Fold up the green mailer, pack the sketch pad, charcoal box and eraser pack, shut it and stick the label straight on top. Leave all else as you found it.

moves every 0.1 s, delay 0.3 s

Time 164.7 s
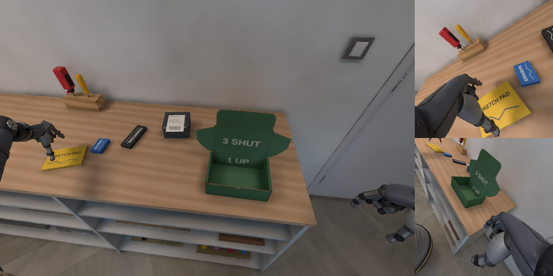C545 R601610294484598493458500591048t515504624i515589626m506544574r490540566l478539560e637534205 L354634375500600501521501402078t515516621i516392623m506455581r490460569l479461561e384593277

Lt498505495i501496495m500474494r501452491l491437487
Lt498502498m500489495r501481491l499472483
Lt500500499m500494497r501492495l501491491
L500503499t501493507i500511509m500507507r500509508l503503503
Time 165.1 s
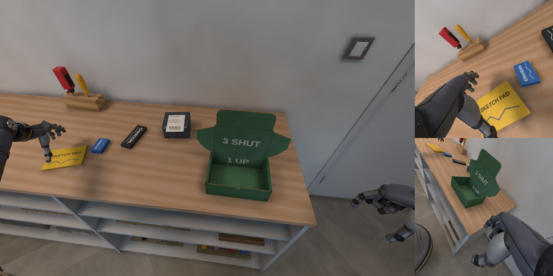C545 R601610294484598493458500591048t515504624i515589626m506544574r490540566l478539560e637534205 L354634375500600501521501402096t516536607i521370608m504377611r487382612l470393599e384593277

L500509499t500488510i500512510m500512510l502504504
L501514499i500511508r500508506
L501515500r500504502l501504504
L501515500499500501500t500501499
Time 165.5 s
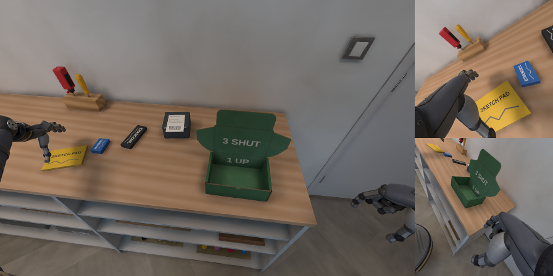C545 R601610294484598493458500591048t515504624i515589626m506544574r490540566l478539560e637534205 L354635375500600501521501402096t515533610i521376612m504374613r487375610l471380589e385594277

L501514500r500501501
L501514500t500501499
L500515499t500497501
R500500500 L500515499t500499500m500501500
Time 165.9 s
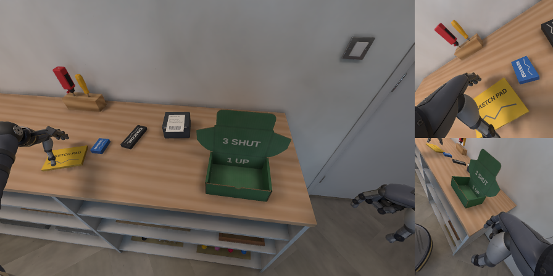C545 R601610294484598493458500591048t515504624i515589626m506544574r490540566l478539560e637534205 L354642375500600500521500402096t515526615i521383617m504382619r487382614l472385594e386595277

L500515500t500495502i500503502m500502501
L501512500t500499501i500498499m500501500
Lt500495502i500501500m500501500
Lt501501501i500499500m500499500
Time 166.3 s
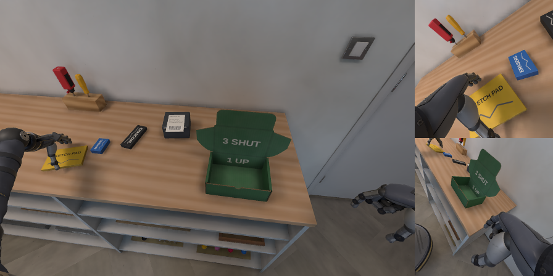C545 R601610294484598493458500591048t515504624i515589626m506544574r490540566l478539560e637534205 L354648375500600500521500402096t515524615i521383617m504383619r487382615l472385594e388597278

Lt500501500
Lm500499500
hold
hold
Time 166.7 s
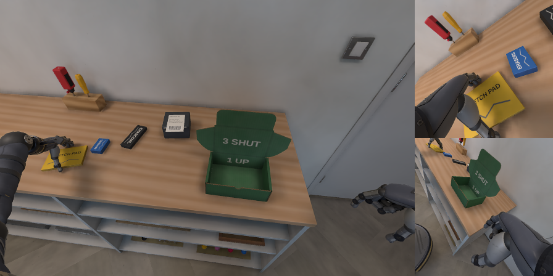C545 R601610294484598493458500591048t515504624i515589626m506544574r490540566l478539560e637534205 L354650375500600500520500402096t515522617i521383617m504383619r487382615l472385594e388598278

L499499499
hold
hold
hold
Lt500496503i500506504m500505504r500505503l500505504
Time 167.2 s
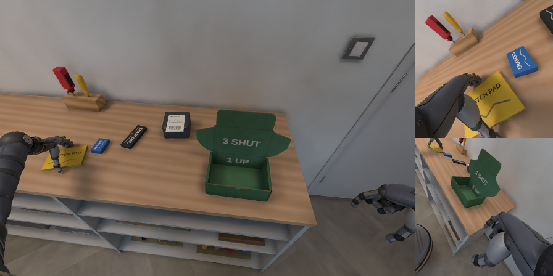C545 R601610294484598493458500591048t515504624i515589626m506544574r490540566l478539560e637534205 L354650375500600500521500402096t515523617i521383618m504383619r487382615l472385594e388598278

hold
Lt500496502i500507504m500506503r500505503l500505504
Li500508504m500507503r500505503l500504503
Li500507503m500506502r500504503l500504503
Lt500499500i500506502m500505502r500505503l500507505
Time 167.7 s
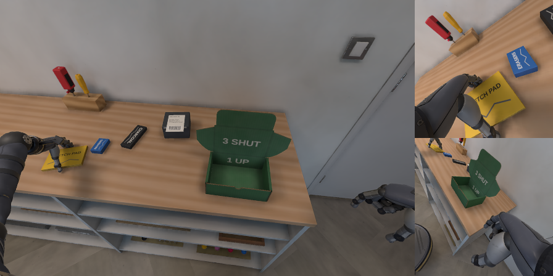C545 R601610294484598493458500591048t515504624i515589626m506544574r490540566l478539560e637534205 L354650375500600500521500402096t515519620i521389622m504388623r487387618l472390598e388598278

Lt500496502i501500500m500505501r500505502
Lr500506501
Lt500497502i500497499r500505500
L500501500t501501500m500506501r500505500
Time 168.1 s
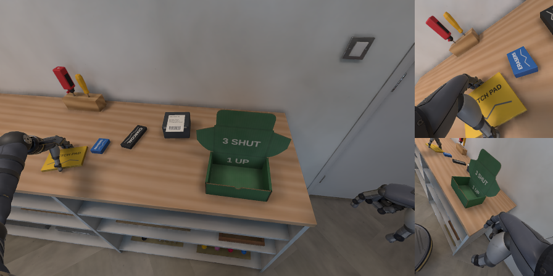C545 R601610294484598493458500591048t515504624i515589626m506544574r490540566l478539560e637534205 L354650375500600500521500402096t515517620i521396624m504393625r487393621l472397603e388598278

Lm500506501r500505500
Lt500502499r500499500l500497498
Lm500506500r500498500
Ll500497498
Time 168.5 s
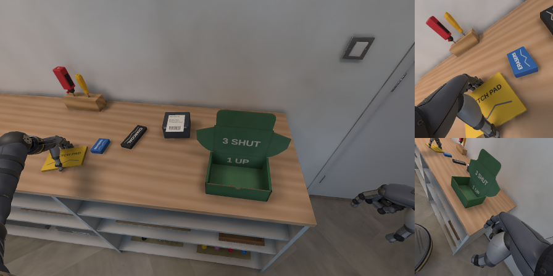C545 R601610294484598493458500591048t515504624i515589626m506544574r490540566l478539560e637534205 L354650375499600501521501402096t515517621i521393624m504396625r487398621l472398604e388598278

Lm500505500l500497498
Lt500494502i500503501m500501501r500501500
Lt500488504i500505502m500503501r500502500
Lt500484504i500507502m500504501
Lt500487503m500506501r500503501
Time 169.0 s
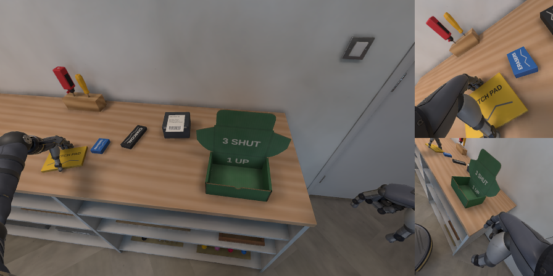C545 R601610294484598493458500591048t515504624i515589626m506544574r490540566l478539560e637534205 L354650375499600501521501402096t515518620i521393624m504399625r487397621l472394601e388598278

Lt500486503i500507502m500509500
Lm500510500r500504501
Lr500503501
hold
hold
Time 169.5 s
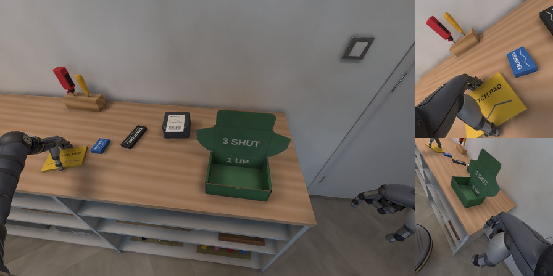C545 R601610294484598493458500591048t515504624i515589626m506544574r490540566l478539560e637534205 L354650375500600500520500402096t515513622i521397625m504398625r487398622l472393600e388598278

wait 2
L500500501t499488503i500507502r500502500
L500495501501499500500
L500487502
L500477501
L501471500
L501469500
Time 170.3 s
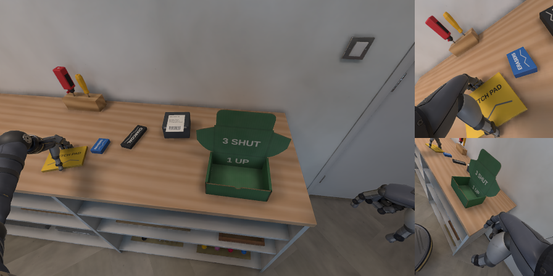C545 R601610294484598492458500591048t515504624i515589626m506544574r490540566l478539560e637534204 L354649375500600500521500402096t515515622i521398625m504399625r487399622l472393600e388597277

L500475500
hold
hold
L500500500
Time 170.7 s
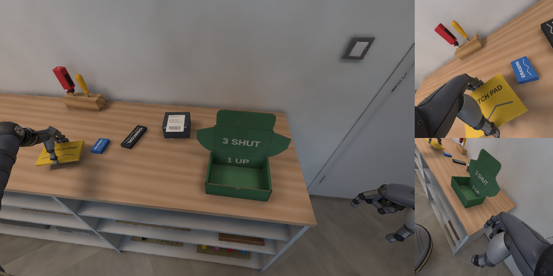C545 R601610294484598493458500591048t515504624i515589626m506544574r490540566l478539560e637534205 L354637375499600501521501402096t515515622i521398625m504400625r487399622l472393600e385594276

L500499500
L512495497501501500500
L534490493502502500500
L551486489503503500500
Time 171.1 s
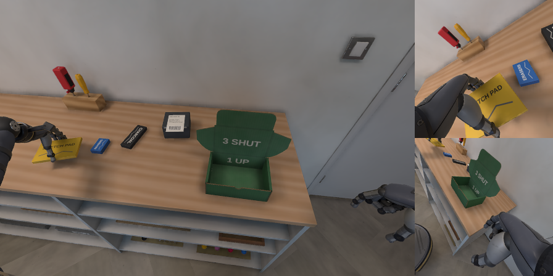C545 R601610294484598493458500591048t515504624i515589626m506544574r490540566l478539560e637534205 L354636375500600501521501402096t515515622i521398625m504400625r487399622l472393600e385594276

L556484488503504500500
L556485488503504499500
L556486488503504499500
L556485488503503499500
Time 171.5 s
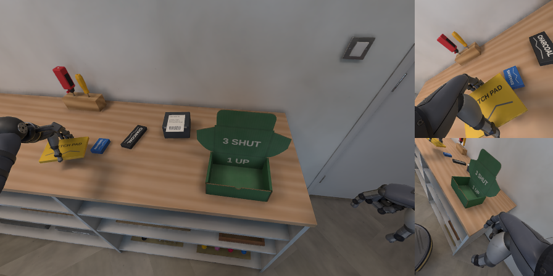C545 R601610294484598492458500591048t515504624i515589626m506544574r490540566l478539560e637534205 L370631372499600504518504402096t515515622i521398625m504400625r487399622l472393600e384598267

L556485489503503500500e509513495
L556485489503504500500e510513498
L556485489503504499500
L555485488503504499500
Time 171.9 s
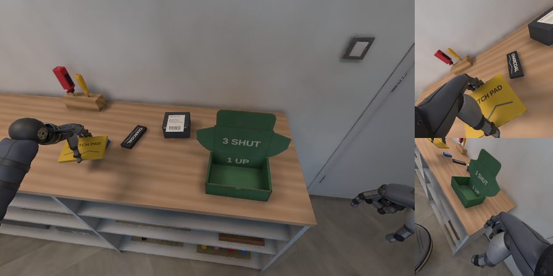C545 R601610294484598492458500591048t515504624i515589626m506544574r490540566l478539560e637534205 L393625367500600509513509401096t515515622i521398625m504400625r487399622l472393600e387603263

L555485488503504500500
L555485488503504500500t499487503i500504501m501507501r500502500
L555485489503504500500
L555485489503504499500
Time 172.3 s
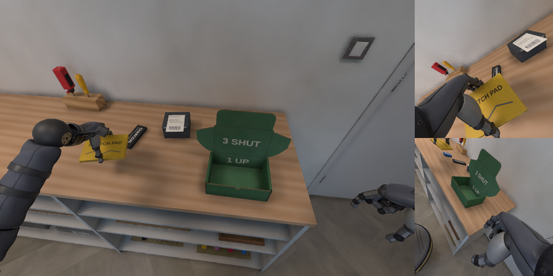C545 R601610294484598492458500591048t515504624i515589626m506544574r490540566l478539560e637534205 L417619362501599514508514401096t515515622i521398625m504400625r487399622l472393600e391608264

L555485489503504499500
L555485488503504500500
L555485488503504500500i499505502m500509501r501503501
L555485488503503500500
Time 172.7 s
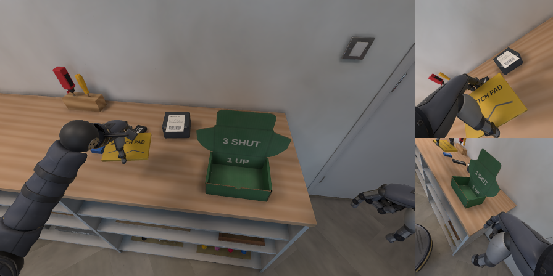C545 R601610294484598493458500591048t515504624i515589626m506544574r490540566l478539560e637534205 L441612358502598519502519402096t515514622i521397625m504399625r487399622l472393600e398612272

L555486488503503500500
L554487484503504500500
L551490478503504499500
L547494471503504499500
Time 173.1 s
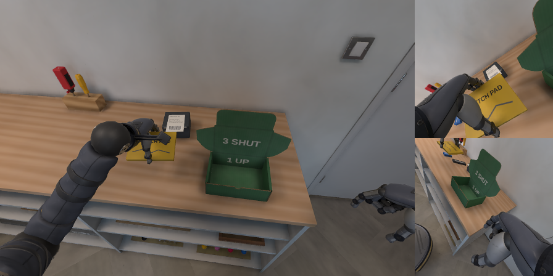C545 R601610294484598493458500591048t515504624i515589626m506544574r490540566l478539560e637534205 L464606353502597523498523403096t515515622i521398625m504399626r488399622l472393600e412615283

L543498465503504500500
L542503468503504500500
L542508478503503500500
L543514492502503500500
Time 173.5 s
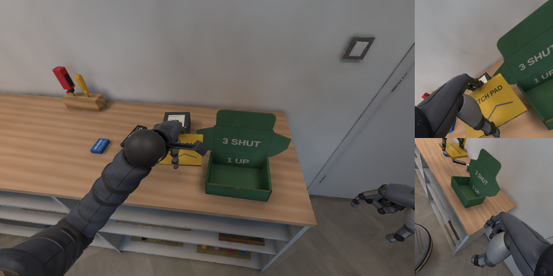C545 R601610294484598492458500591048t515504624i515589626m506544574r490540566l478539560e637534205 L485603342504596528492528404096t515515622i521398625m504400626r488399622l472393600e427619288

L545519505e525503502
L545523512501502500500
L545524514502502500500
L545524515502502499500
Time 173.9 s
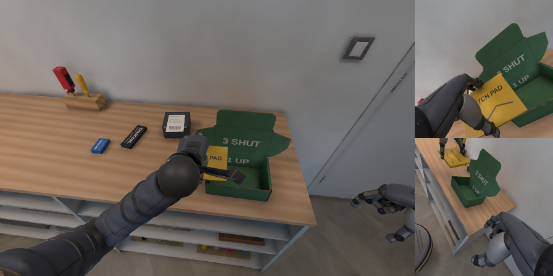C545 R601610294484598493458500591048t515504624i515589626m506544574r490540566l478539560e637534205 L504607335505595531488532406096t515515622i521398625m504400626r488399622l472393600e439621288

L546523515502502499500
L535518512501502499500
L517509506i500505501m501508500r499502500
hold
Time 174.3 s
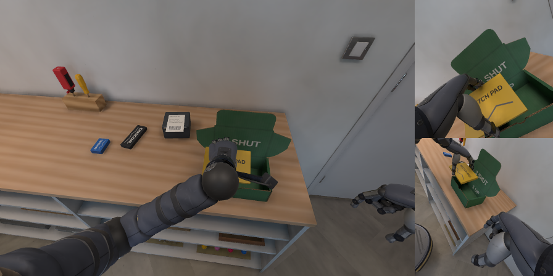C545 R601610294484598493458500591048t515504624i515589626m506544574r490540566l478539560e637534205 L523617341505594533486534407096t515515622i521398625m504400626r488399622l472393600e451622288

hold
hold
hold
L501509507502500500500e495499502
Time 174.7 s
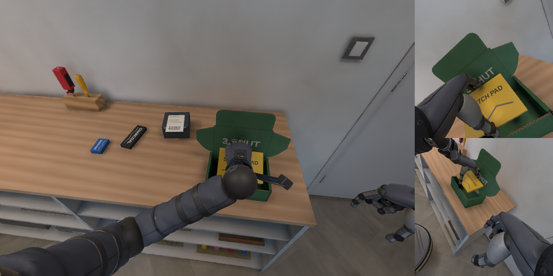C545 R601610294484598492458500591048t515504624i515589626m506544574r490540566l478539560e637534205 L530621344506594534485535407096t515515622i521398625m504400626r487400622l472393600e453622288

L502518512503500500500
L500523510501500500500
L500524503498500500500
L500523500495500501500
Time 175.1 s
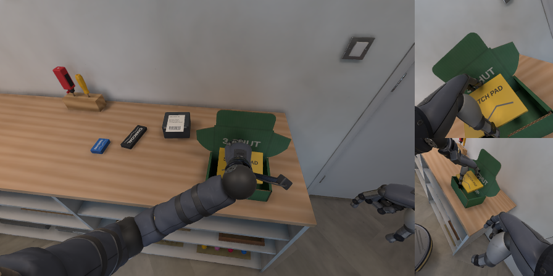C545 R600610294484598493458500591048t515504624i515589626m506544574r490540566l478539560e637535205 L530623346506593536485536408096t515515622i521399625m504400626r487400622l472393600e451622288

L501521500493500501500
L500520501493500501500i500504501m500507500r500503501
L500519501493500501500
L500517501495500501500
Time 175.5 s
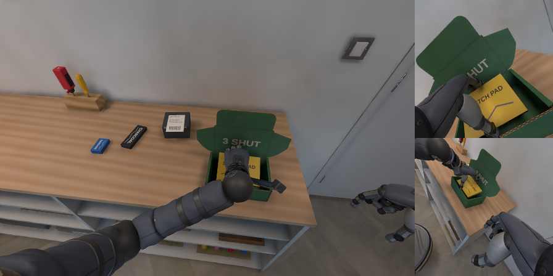C545 R601610294484598493458500591048t515504624i515589626m506544574r490540566l478539560e637534205 L531633347505595532484532407096t515515622i521399625m504400626r487400622l472393600e451623286

L500515500497500500500r501502500e499500501
L500514500498500500500
L499513500498500500500
L500508500
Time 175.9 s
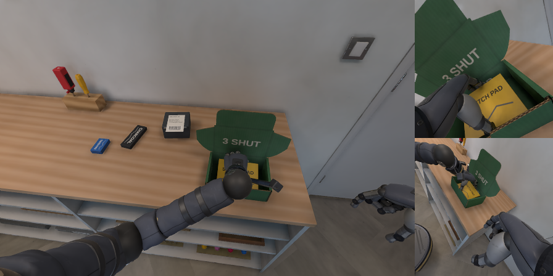C545 R601610294484598493458500591048t515504624i515589626m506544574r490540566l478539560e637535205 L531642347504597523484524404096t515515622i521399625m504400626r487400622l472393600e452623285

hold
L500501500
hold
Lt499491503i500503501m501505500
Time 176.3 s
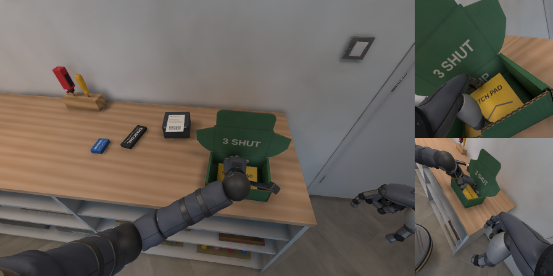C545 R601610294484598493458500591048t515504624i515589626m506544574r490540566l478539560e637534205 L531646347504598521484521404096t515515622i521398625m504400626r488400622l472393600e451624285

Lt500497501i500501500m500502500r500501500
Lt501500500i500499500m500499500r500499500l500499499
Lt500501500i500497499m500497500r500497500l500498498
Lt502502499i500495498m500496500r500496500l500496497
Lt501503499i500495498m500494500r500495500l500495497
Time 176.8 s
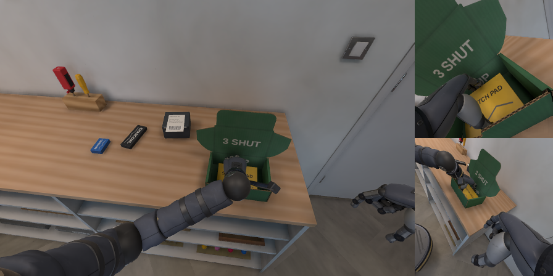C545 R601610294484598493458500591048t515504624i515589626m506544574r490540566l478539560e637534205 L531646348504598521484521404096t515517621i521399626m504400626r488400622l472393600e451624285

Lt500503498i500492496m500491498r500494499l500497498
Lt500502499i500493497m500490497l500501501
Lt500501499i500496498m500490496r500497499l500504503
Lt500501499m500490497l500505503
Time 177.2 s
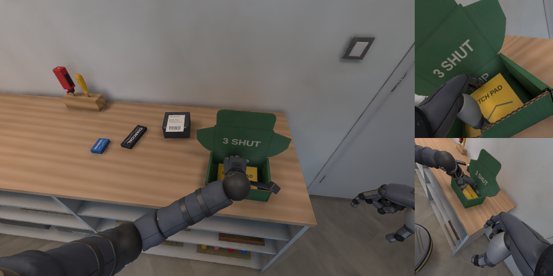C545 R601610294484598493458500591048t515504624i515589626m506544574r490540566l478539560e637534205 L531646347504598521484521404096t515516621i521397625m504398626r488395622l472388597e451624285

Lt500502498m500491497
Lm500492497
Lt501505496
Lt502508496l500500501
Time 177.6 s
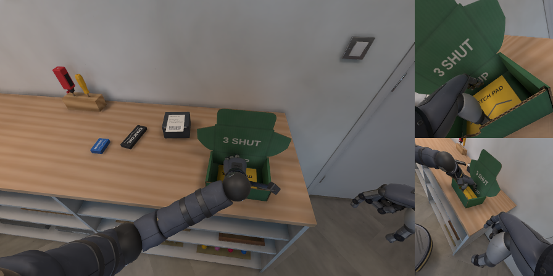C545 R601610294484598493458500591048t515504624i515589626m506544574r490540566l478539560e637534205 L531646347504598521484521404096t515513622i521396625m504392624r488391621l472393600e451624285

Lt502507496
Lm499495499
hold
hold
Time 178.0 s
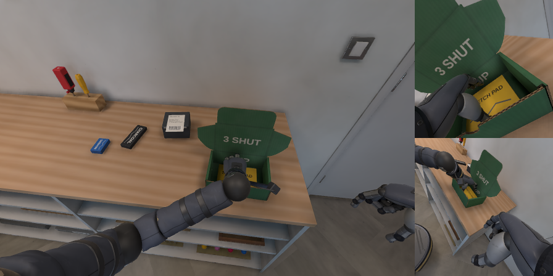C545 R601610294484598493458500591048t515504624i515589626m506544574r490540566l478539560e637534205 L531646347504598521484522404096t515511622i521396625m504390623r488391621l472393600e451624285

Lm499496499
Lm499496500
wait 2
Lm500497499
Lm500498499
hold
Lm499498499
Lt502506497m499498499
hold
Lm499499499
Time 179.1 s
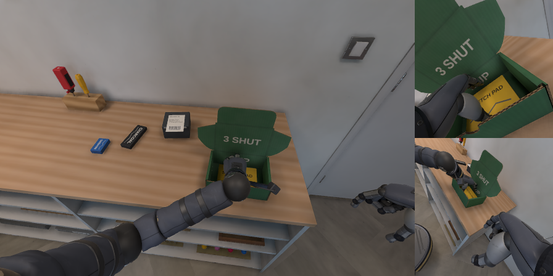C545 R601610294484598493458500591048t515504624i515589626m506544574r490540566l478539560e637534205 L531646347504598522484522404096t516512621i521396625m504390624r488391621l472394601e451624285

hold
hold
Lt501506497
Lm500498500
hold
hold
hold
hold
Lt500506497
Lm499499500
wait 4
Lm500499500
hold
Lt500506497
hold
hold
hold
Lm500499499
hold
hold
L500499500
L500491499501500500500m500498500
L500481499502500500500
L500474499505500499500t500504498
L499471499508500499500
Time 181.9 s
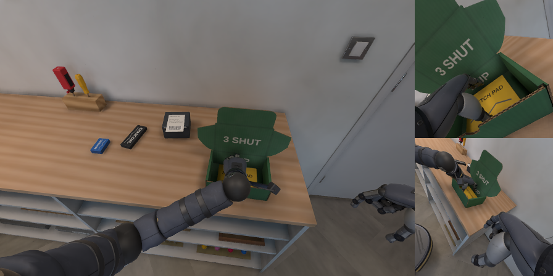C545 R601610294484598493458500591048t515504624i515589626m506544574r490540566l478539560e637534205 L531646347504598522484522404096t516513620i521396625m504392624r488391621l472394601e451624285

L499466499509500499500t499502499
L498462498508500499500e499495508
L491465491503502499500t499499502e494495508
L480471485498503500500t500498503m500501500
